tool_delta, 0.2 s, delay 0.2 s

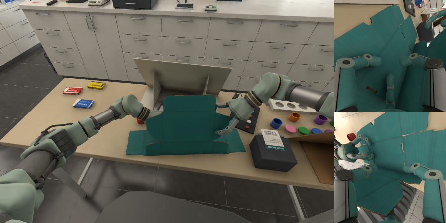R 198 507 418, -63 77 -8, 60 42 -68, 66, tips 0 -42 144, 35 21 144, -35 20 143. L 33 588 451, 81 58 -11, 58 -81 -4, 44, tips 0 30 133, 25 -14 133, -26 -15 133. Base. Camera 610, 0 71 70, 100 0 0

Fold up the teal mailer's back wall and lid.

R523503504494512534499t500500501i500500500m502500500 L499493505499498497508t500500500i506486503m500500500 B500500500
